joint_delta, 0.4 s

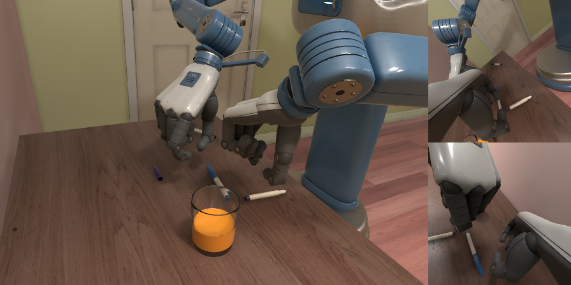R joints 67 6 -90 84 37 -63 61, 715 237 63, -2 2 -100, 89 46 -1, 15, tips 24 41 155, 24 93 157, 9 62 105, -14 57 93, -30 55 84. L joints 32 55 -34 92 -81 82 103, 643 377 82, 3 -6 -100, 9 99 -5, 15, tips 24 -41 155, 24 -93 156, 9 -62 105, -14 -57 94, -30 -56 84. Torso joints 380. Camera 983 772 394, -46 -77 -44, -87 49 6

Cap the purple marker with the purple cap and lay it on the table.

R494503511487449406629501t500500500i500500500m500500500r500500499l500500500 L537459452472465553467499t500500500i500500500m500499500l500500500
